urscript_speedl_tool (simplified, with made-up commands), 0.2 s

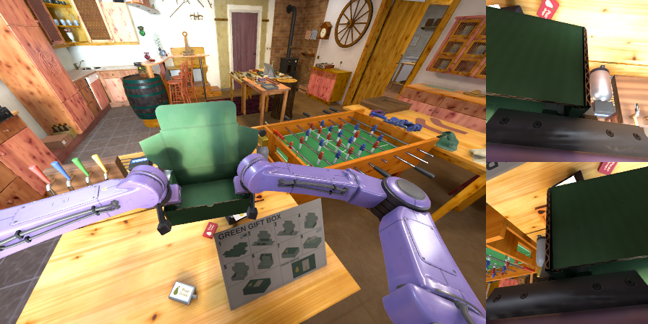R 12 439 389, -10 86 51, -98 0 -20, 13. L -233 444 339, -9 88 47, -98 0 -20, 13. Base. Camera 766, 0 63 78, 100 0 0

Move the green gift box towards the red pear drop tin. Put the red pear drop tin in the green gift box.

right: speedl(in_tool([0.000, 0.000, 0.000, 0.00, 0.00, 0.00]), a=5)
right: rq_move(255)
left: speedl(in_tool([0.000, 0.000, 0.000, 0.00, 0.00, 0.00]), a=5)
left: rq_move(255)
set_base([0.000, 0.000, 0.63])
